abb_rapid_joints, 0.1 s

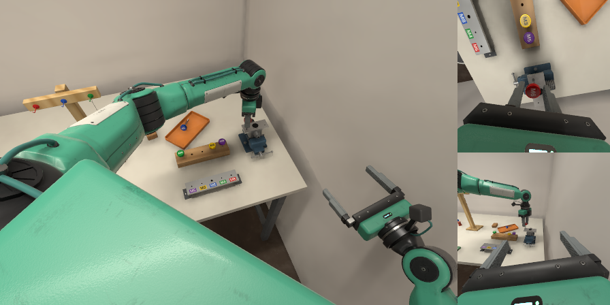R joints -4 21 -17 124 62 -39 128, 505 -70 340, 60 78 -16, 79 -57 23, 110. L joints 56 30 -63 58 61 -81 -40, 716 302 166, 0 0 -100, 90 44 0, 39. Torso joints 872. Camera 119 37 853, 50 29 -81, 50 -86 0
T_ROB_R: MoveAbsJ [-4.5,20.9,-17.0,123.6,61.6,-39.0,128.0], vmax, fine, tool0;
T_ROB_R: g_MoveTo 110.0;
T_ROB_L: MoveAbsJ [55.8,29.6,-62.6,58.1,60.6,-81.4,-40.2], vmax, fine, tool0;
T_ROB_L: g_MoveTo 38.9;
Set_torso [872.2];

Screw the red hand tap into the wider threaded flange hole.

T_ROB_L: MoveAbsJ [54.1,28.7,-58.7,58.1,57.5,-82.8,-13.5], vmax, fine, tool0;
